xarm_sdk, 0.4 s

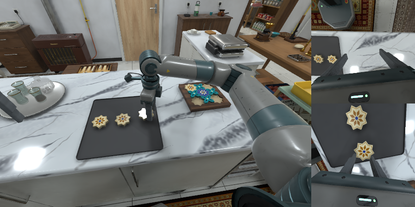R 531 -123 948, 0 0 -100, 87 -50 0, 54. L 503 379 1102, 0 0 -100, 0 100 0, 128. Base. Head -17 44. Camera 134 -22 1414, 68 -21 -70, -29 -96 0
right.set_servo_cartesian([531.5, -122.7, 948.1, 179.9, -0.3, 60.0])
right.set_gripper_position(362)
left.set_servo_cartesian([502.9, 379.1, 1101.5, -179.9, -0.1, 180.0])
left.set_gripper_position(850)
base.move(0.0, 0.0, 0.0)
head.move(-17.0, 44.1)

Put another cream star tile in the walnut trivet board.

right.set_servo_cartesian([531.5, -214.3, 984.1, 180.0, -0.3, 55.5])
right.set_gripper_position(295)
left.set_servo_cartesian([502.7, 378.9, 1101.7, -180.0, -0.1, 180.0])
base.move(0.0, 0.1, 0.0)
head.move(-16.9, 44.1)
